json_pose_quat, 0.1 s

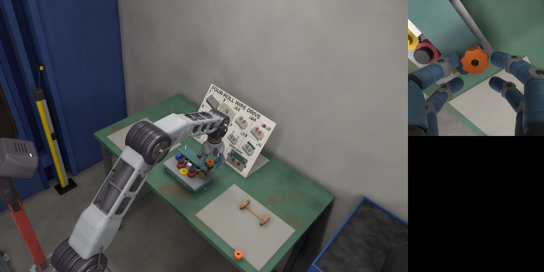R 950 47 117, 0 1 -100, 82 -58 0, 37, tips 18 -27 146, 18 26 147, -18 25 147, -18 -25 146. Base. Camera 132 -569 1156, 59 48 -65, 69 -72 9
{"arm": {"position": [0.950, 0.047, 0.117], "rotation": [0.002, -0.888, -0.460, -0.003], "gripper": 0.037, "thumb": [0.018, -0.027, 0.146], "index": [0.018, 0.026, 0.147], "middle": [-0.018, 0.025, 0.147], "ring": [-0.018, -0.025, 0.146]}, "base": [0.000, 0.000, 0.000]}

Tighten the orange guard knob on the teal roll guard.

{"arm": {"position": [0.958, 0.043, 0.117], "rotation": [0.002, -0.742, -0.671, -0.003]}}
